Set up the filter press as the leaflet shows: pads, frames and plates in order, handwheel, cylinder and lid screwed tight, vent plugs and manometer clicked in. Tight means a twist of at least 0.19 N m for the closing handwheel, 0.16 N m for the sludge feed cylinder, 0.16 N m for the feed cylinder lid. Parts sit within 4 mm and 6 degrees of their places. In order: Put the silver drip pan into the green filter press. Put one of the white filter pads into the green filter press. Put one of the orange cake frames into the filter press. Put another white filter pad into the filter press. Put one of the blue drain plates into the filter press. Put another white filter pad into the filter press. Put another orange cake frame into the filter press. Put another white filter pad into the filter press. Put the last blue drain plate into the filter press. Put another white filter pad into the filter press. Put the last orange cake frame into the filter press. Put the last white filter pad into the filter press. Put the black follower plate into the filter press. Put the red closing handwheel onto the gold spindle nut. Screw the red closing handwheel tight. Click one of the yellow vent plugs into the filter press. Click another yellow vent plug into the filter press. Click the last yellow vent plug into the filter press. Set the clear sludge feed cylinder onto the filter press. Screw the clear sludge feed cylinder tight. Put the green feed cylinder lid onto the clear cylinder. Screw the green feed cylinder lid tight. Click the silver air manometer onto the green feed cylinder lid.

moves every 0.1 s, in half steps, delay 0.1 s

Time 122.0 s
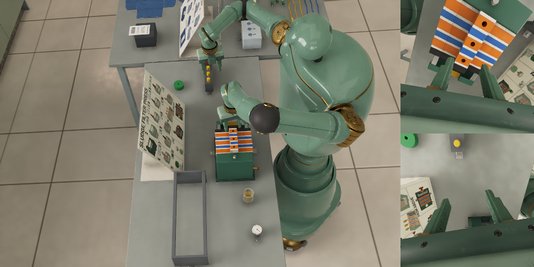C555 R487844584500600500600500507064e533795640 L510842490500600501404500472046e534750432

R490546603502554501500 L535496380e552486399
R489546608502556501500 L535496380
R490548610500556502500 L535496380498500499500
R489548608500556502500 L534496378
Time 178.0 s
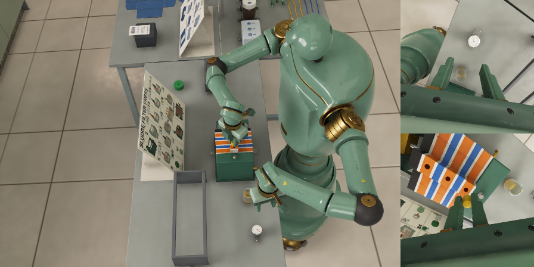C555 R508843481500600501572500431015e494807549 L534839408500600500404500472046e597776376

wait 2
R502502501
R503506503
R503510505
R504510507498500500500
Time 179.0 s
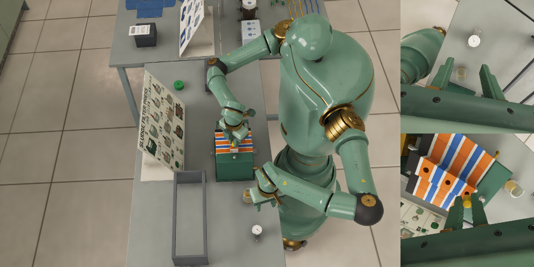C555 R509846482500600500572500431015e494810551 L534839408500600500404500472046e597776376

R502510501
R502510500
R500512500
R500510500
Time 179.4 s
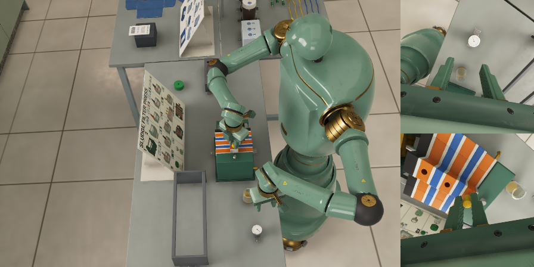C555 R509849482500600500572500431015e495812551 L534839408500600500404500472046e597776376

R500510500
R502510500
R502514500e506518499
R500500500
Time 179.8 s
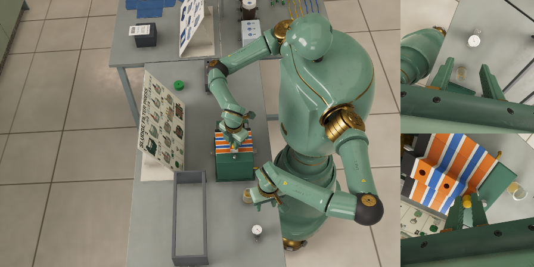C555 R509850482499600499572500431015e495813551 L534839408500600500404500472046e597776376

hold
hold
hold
hold
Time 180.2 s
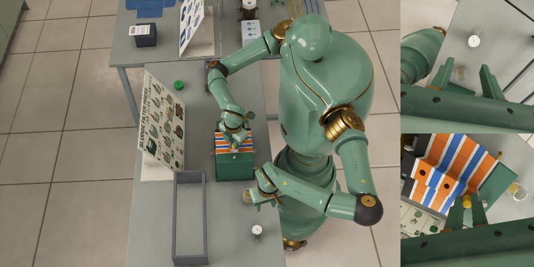C555 R509850482500600500572500431015e495813551 L534839408500600500404500472046e597776376

hold
R502502500
R502506500
R502510500
R502514500
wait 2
R502506500
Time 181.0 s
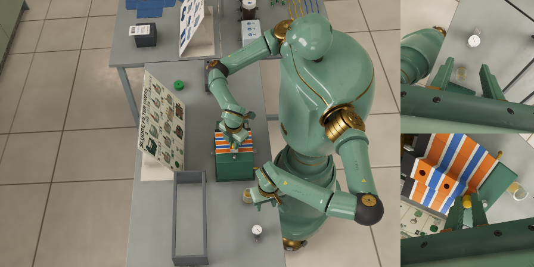C555 R509850482499600500572500431015e495813551 L534839408500600500404500472046e597776376

R502498500
R502496500
hold
hold
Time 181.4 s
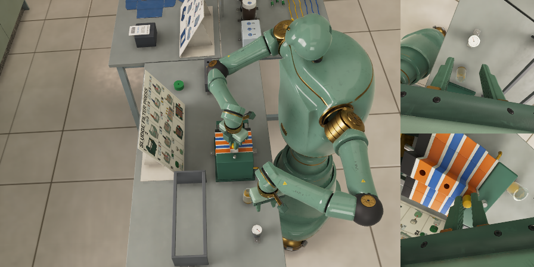C555 R509850482500600500572500431015e495812551 L534839408500600500404500472046e597776376

hold
R500498500500500500517
hold
hold
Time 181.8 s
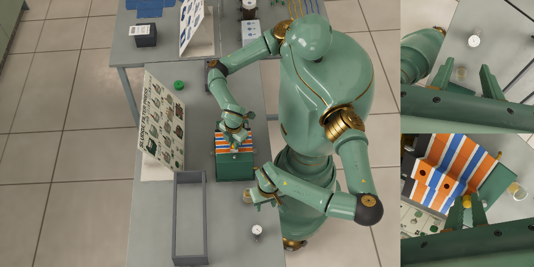C555 R509850482500600500572500431032e495812551 L534839408500600500404500472046e598776376

hold
R500490500
R500472500
R498466509
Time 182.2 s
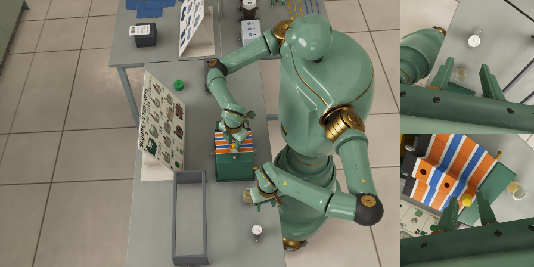C555 R509846482500600500572500431032e494810551 L534839408500600500404500472046e598776376

R494472528
R489484558
R481496591e489502591
R476508613500500500500e497516614
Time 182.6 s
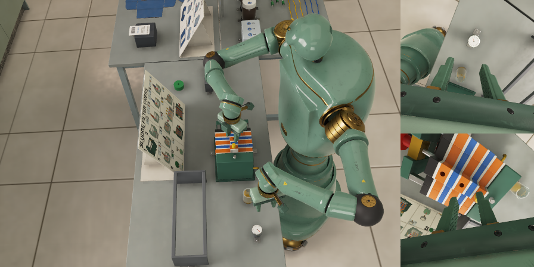C555 R506843493499600500572500431032e491806562 L534839408500600500404500472046e598776376

R472516624e508520628
R473522628e520522633
R473524628e534520632
R473526628e546518631
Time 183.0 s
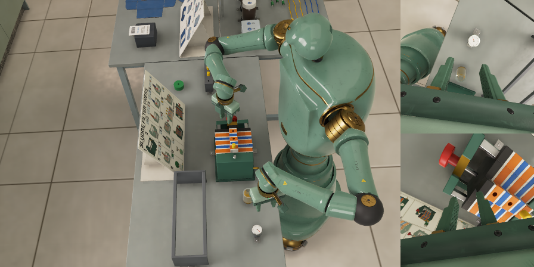C555 R500847520499600499572500431032e495811590 L534839408500600500404500472046e598776376

R474526630e560514628
R474526630e570510621
R474526630e579500613
R474526630e585486605
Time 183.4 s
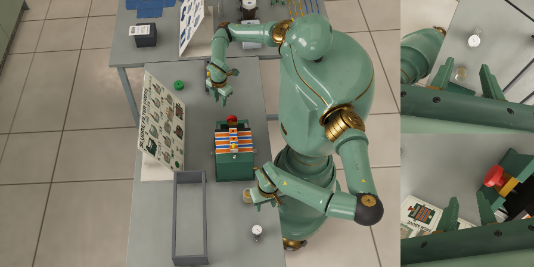C555 R494853550500600499572499431032e510813617 L534839408500600500404500472046e598776376

R474524630e587472594
R474524630502500500500
R473524628
R473524628
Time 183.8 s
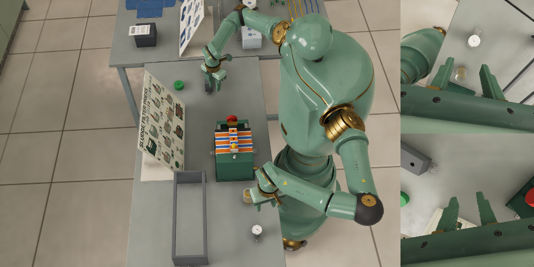C555 R488859577500600499572499431032e528804635 L534839408500600500404500472046e598776376

R473524628
R474524624502498501500
R475528617
R482530595
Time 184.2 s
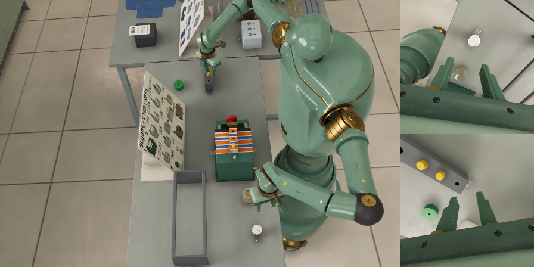C555 R482865602500600500572500431032e538789642 L534839408500600500404500472046e598776376

R489528566
R494520536
hold
hold
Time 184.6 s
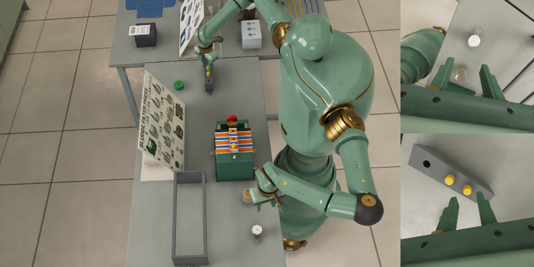C555 R481869609500600500573500431032e539786643 L534839408500600500404500472046e598776376

R500498500
hold
R502510500
R504526499
R506538499
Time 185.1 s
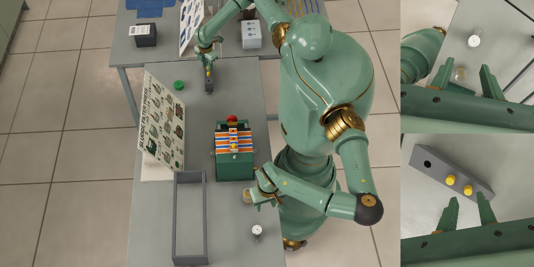C555 R481871609500600500572500431032e539788643 L534839408500600500404500472046e597776376

R504542499
R502534500
R500520500
R500508502502502500468
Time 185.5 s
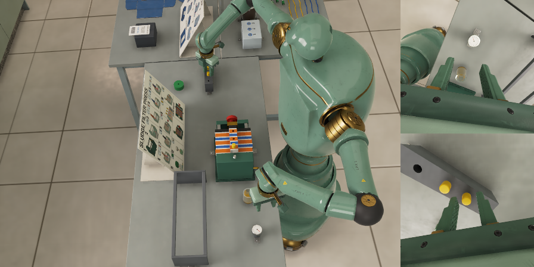C555 R481878609500600500572500431032e538792642 L534839408500600500404500472046e597776376

R502504500
R500500500500500500500
hold
hold
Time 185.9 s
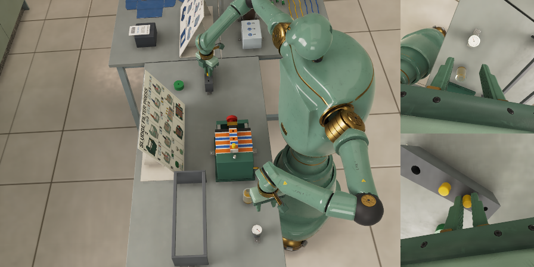C555 R481879609500600500572500431015e538793642 L534839408500600500404500472046e597776376

hold
R501476498
R502452493
R506428472
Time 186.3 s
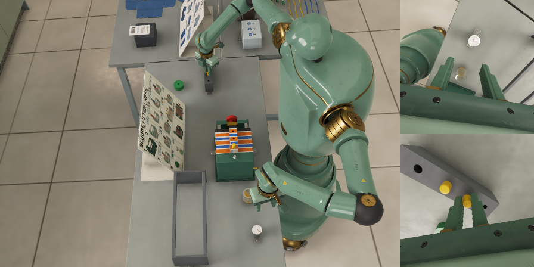C555 R482872608500600500572500431015e538789642 L534839408500600500404500472046e597776376

R512416446
R517418418
R522428396
R526438385
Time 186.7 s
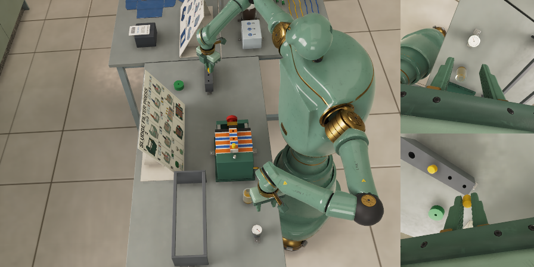C555 R486855590500600501572501431015e537790642 L534839408500600500404500472046e597776376

R526446378
R525452375498500500500
R527456372
R528462370
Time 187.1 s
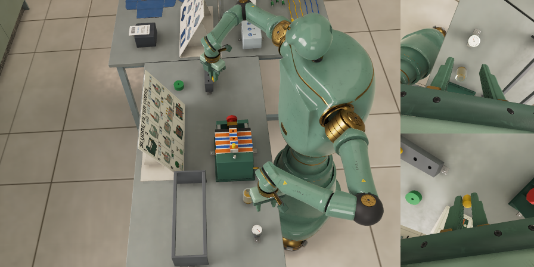C555 R492845564499600500572501431015e522806631 L534839408500600500404500472046e597776376

R528468370500500498500
R530474367
R530480369
R532486369e427498378
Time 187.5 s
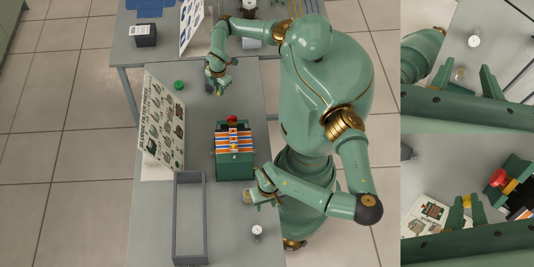C555 R497841540500600501572501431015e501806608 L534839408500600500404500472046e597776376

R532492369e442502370
R531500367e455500367
R532504369e472504367
R533510373e487512371
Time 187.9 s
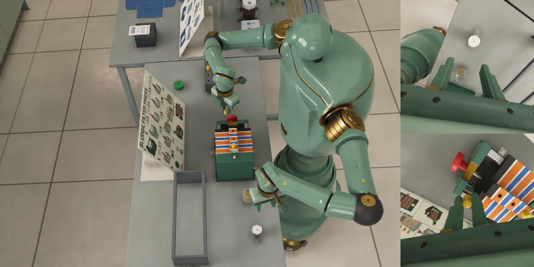C555 R505841509500600502572501431015e491806579 L534839408500600500404500472046e597776376

R529514384496500501500e500518383
R524518412
R515520445
R508514473
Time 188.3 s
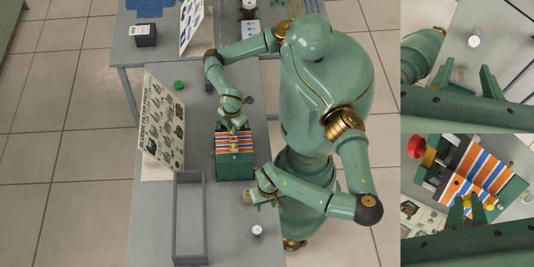C555 R509844493499600501572501431015e492808560 L534839408500600500404500472046e597776376

hold
hold
hold
hold
hold
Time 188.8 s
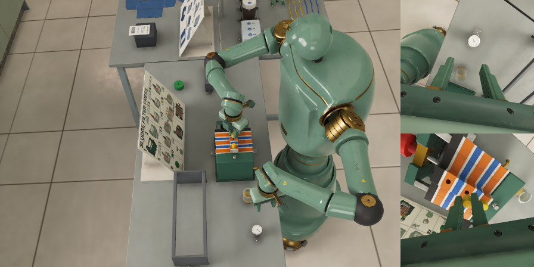C555 R509844492500600500572500431015e492809559 L534839408500600500404500472046e597776376

R500504502
R500508502
R500510502500500498500
R500510502
R500510502
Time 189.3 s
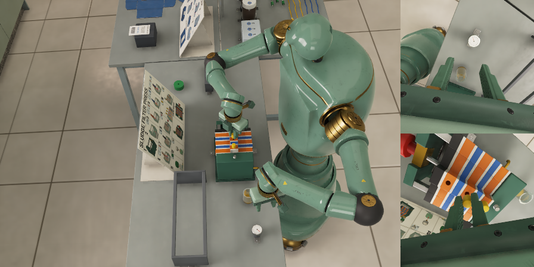C555 R509846492501600500572500431015e493811560 L534839408500600500404500472046e597776376

R500510502
R500510500
R500510500
R502510500
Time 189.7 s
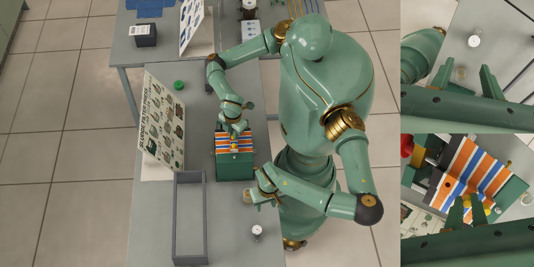C555 R509849492501600500572499431015e493813560 L534839408500600500404500472046e597776376

R502510501
R500508502
R500512502
R500516502e508520498
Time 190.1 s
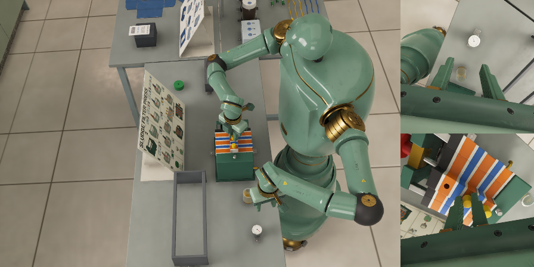C555 R509850492500600499572499431015e494814561 L534839408500600500404500472046e597776376

R500500500e500498500
hold
hold
hold
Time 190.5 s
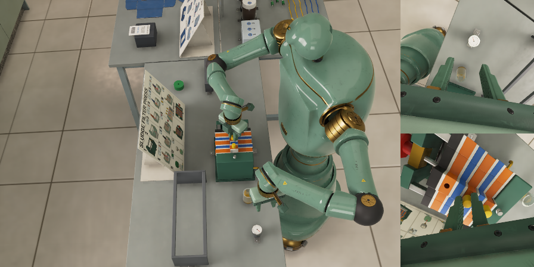C555 R509850492501600500572500431015e494814561 L534839408500600500404500472046e597776376

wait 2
R500502502
R500506502
R502510501
R502514501
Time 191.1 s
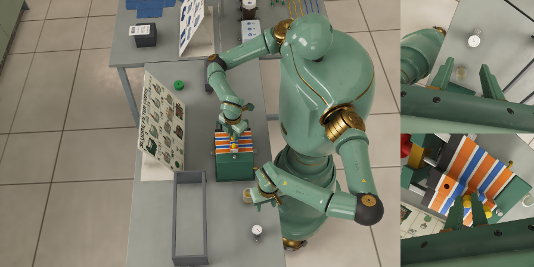C555 R509850492500600500572500431015e494814561 L534839408500600500404500472046e597776376

hold
hold
R500506502
R500498502
R502496501
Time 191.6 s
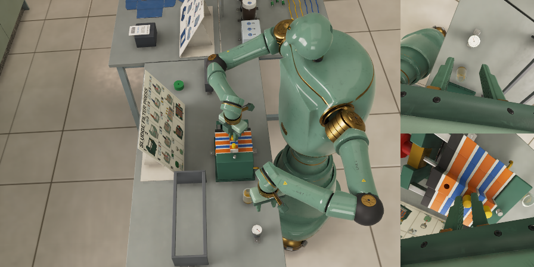C555 R509850492501600500572499431015e494813561 L534839408500600500404500472046e597776376

hold
hold
R500498500
R500498500500500500517
R500498500
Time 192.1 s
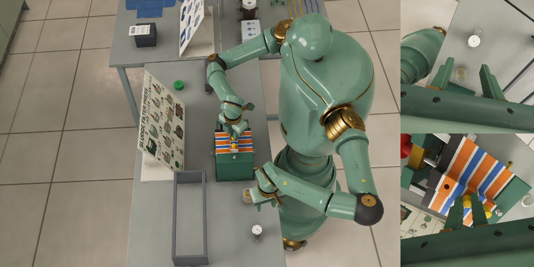C555 R509850492501600500572499431015e493813561 L534839408500600500404500472046e597776376

hold
hold
R500496500
R500482500
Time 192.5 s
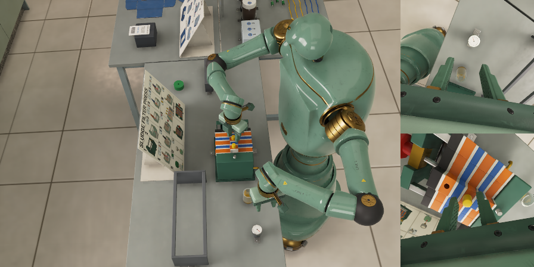C555 R509849492501600500572499431032e493813561 L534839408500600500404500472046e597776376

R499468504
R498468519
R493478539e492486535
R484492572e497502571
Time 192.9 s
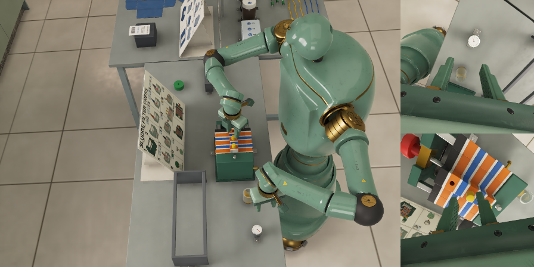C555 R508843498501600500572499431032e491808564 L534839408500600500404500472046e597776376

R477506602e505510604
R475516619e518516623
R475524625e534522630
R475528627e548524630
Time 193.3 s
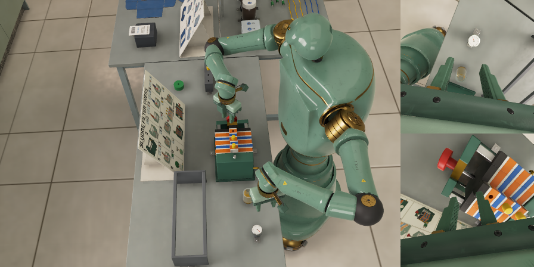C555 R503846519501600499572499431032e495811589 L534839408500600500404500472046e598776376

R473530628e560520628
R473530628e570512621
R473528628e581504614
R475528627
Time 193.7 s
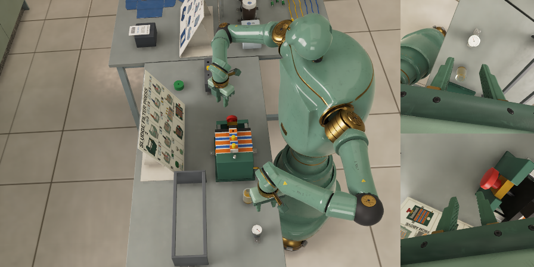C555 R497852546501600499572499431032e510815616 L534839408500600500404500472046e598776376

R476530629
R476530629
R475528627502500501500
R473526628
